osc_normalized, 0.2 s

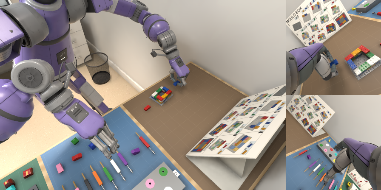R 419 -206 225, 0 0 -100, 100 0 0, 96, tips 15 -12 123, 21 106 124, 4 106 125, -13 107 122. L 468 268 47, 0 1 -100, -95 31 0, 4, tips 18 -32 107, 18 -59 108, 7 -44 63, -10 -43 56. Base. Camera 658 -331 655, -37 55 -75, 85 52 -4

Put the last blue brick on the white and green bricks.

[0.000, 0.000, 0.000, 0.000, 0.000, 0.000, -1.00, 0.000, 0.000, 0.000, 0.000, 0.000, 0.000, 0.000, 0.000, 0.000, 0.000, 0.000, 0.000, -0.093, -0.135, -0.001, -0.003, 0.008, -0.487, 1.00, 0.000, 0.000, 0.000, 0.000, 0.000, 0.000, 0.000, 0.000, 0.000, 0.000, 0.000, 0.000, 0.000, 0.000, 0.000]
